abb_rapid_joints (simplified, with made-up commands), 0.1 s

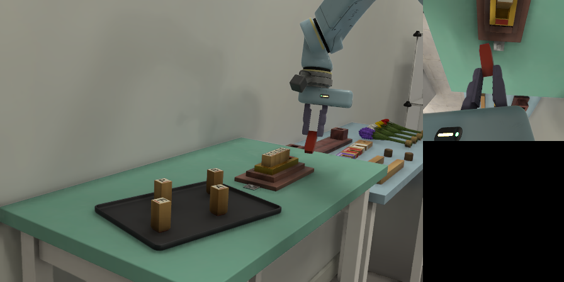R joints 26 46 -17 76 -3 82 3, 548 -320 78, -4 18 -98, 96 27 2, 17. Torso joints 378. Camera 159 601 268, 55 -80 -22, -82 -57 5
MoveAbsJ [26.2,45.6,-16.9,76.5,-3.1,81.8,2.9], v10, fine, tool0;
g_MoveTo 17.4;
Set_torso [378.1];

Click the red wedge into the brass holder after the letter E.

MoveAbsJ [19.7,41.8,-21.4,82.9,-1.7,69.8,12.6], v300, fine, tool0;
g_MoveTo 0.0;
